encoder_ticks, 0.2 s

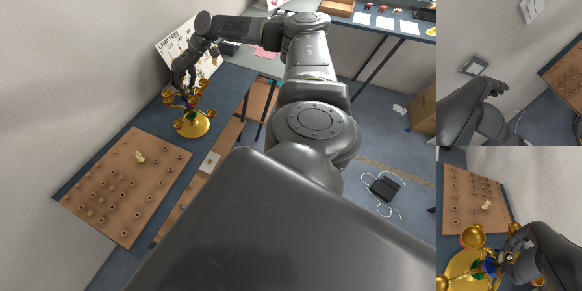R joints 80 74 -90 74 126 -62 -71, 464 -453 235, 2 2 -100, 52 85 2, 17, tips 15 31 124, 23 62 125, 5 64 125, -10 43 56, -22 42 51. L joints 101 44 -57 93 83 -116 46, 445 241 541, -26 0 -97, -97 0 26, 96, tips 15 12 123, 21 -106 124, 4 -106 125, -13 -107 122, -28 -104 102. Torso joints 380. Base. Head -55 57. Camera 33 -59 699, 31 -44 -84, -82 -58 0
2958,2888,1025,2888,3484,1337,1244,17,15,31,124,23,62,125,5,64,125,-10,43,56,-22,42,51,3201,2550,1398,3111,2995,733,2567,96,15,12,123,21,-106,124,4,-106,125,-13,-107,122,-28,-104,102,380,0,0,2048,1424,2696

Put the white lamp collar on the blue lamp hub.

2985,2886,986,2886,3498,1345,1236,2,16,44,120,22,55,123,5,56,122,-11,43,56,-22,42,50,3201,2550,1398,3111,2995,733,2566,96,15,12,123,21,-106,124,4,-106,125,-13,-107,122,-28,-104,102,380,0,0,2048,1424,2696
